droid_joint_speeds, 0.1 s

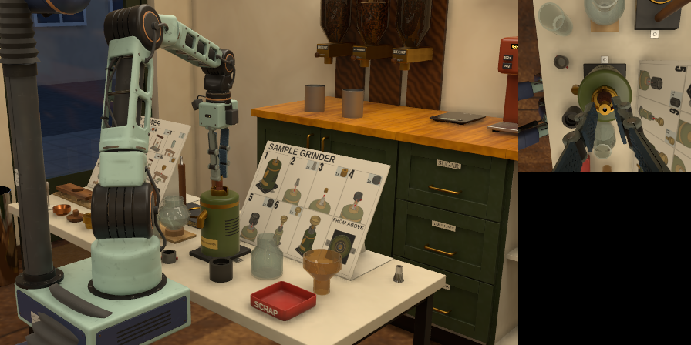R joints -49 22 -29 91 11 70 92, 473 219 233, 0 0 -100, 97 26 0, 26. Torso joints 245. Base. Camera -605 -959 656, 70 67 -26, 69 -72 0

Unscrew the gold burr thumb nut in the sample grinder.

[-0.25, 0.10, -0.35, -0.05, 0.17, 0.08, 1.97, 0.81, 0.000, 0.000, 0.000, 0.00]
